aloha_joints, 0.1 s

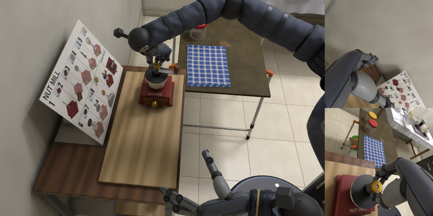R joints 105 39 -117 64 88 -111 145, 575 -420 188, 0 0 -100, -59 -81 0, 21, tips 15 28 124, 24 64 126, 6 64 125, -10 42 56, -22 42 51. L joints 34 20 -15 137 23 -84 119, 534 100 363, 54 -84 -9, -79 -54 29, 96, tips 15 12 123, 21 -106 124, 4 -106 125, -13 -107 122, -28 -104 102. Torso joints 710. Base. Camera 598 330 900, -4 -60 -80, -100 7 -1
[0.600, 0.350, -0.260, 2.385, 0.404, -1.465, 2.080, 1.00, 0.015, 0.012, 0.123, 0.021, -0.106, 0.124, 0.004, -0.106, 0.125, -0.013, -0.107, 0.122, -0.028, -0.104, 0.102, 1.832, 0.680, -2.037, 1.121, 1.529, -1.936, 2.531, 0.22, 0.015, 0.028, 0.124, 0.024, 0.064, 0.126, 0.006, 0.064, 0.125, -0.010, 0.042, 0.056, -0.022, 0.042, 0.051, 0.710, 0.000, 0.000, 0.000]

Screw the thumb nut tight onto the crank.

[0.599, 0.351, -0.259, 2.382, 0.406, -1.461, 2.078, 1.00, 0.015, 0.012, 0.123, 0.021, -0.106, 0.124, 0.004, -0.106, 0.125, -0.013, -0.107, 0.122, -0.028, -0.104, 0.102, 1.829, 0.671, -2.038, 1.105, 1.533, -1.938, 2.528, 0.07, 0.019, 0.045, 0.119, 0.022, 0.052, 0.122, 0.006, 0.056, 0.122, -0.010, 0.043, 0.055, -0.021, 0.041, 0.052, 0.710, 0.000, 0.000, 0.000]
